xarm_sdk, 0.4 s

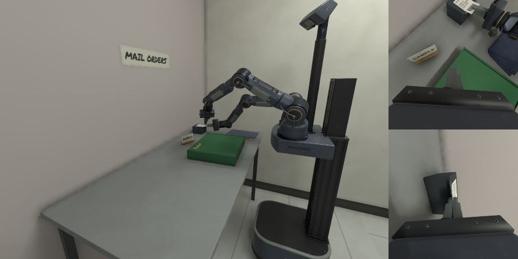R 793 -312 81, 99 3 -17, 17 1 99, 0. L 671 9 194, 31 -43 -85, -81 -59 1, 0. Base. Camera 124 1295 520, 43 -86 -27, -90 -45 -2
right.set_servo_cartesian([793.0, -311.8, 80.5, 99.8, 0.1, 91.6])
right.set_gripper_position(1)
left.set_servo_cartesian([670.8, 8.6, 193.8, 179.6, -31.9, -53.9])
left.set_gripper_position(0)
base.move(0.0, 0.0, 0.0)

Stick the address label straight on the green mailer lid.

right.set_servo_cartesian([784.6, -311.8, 84.7, 100.0, 0.2, 91.6])
right.set_gripper_position(0)
left.set_servo_cartesian([670.6, 8.6, 194.1, 179.6, -31.9, -53.9])
left.set_gripper_position(34)
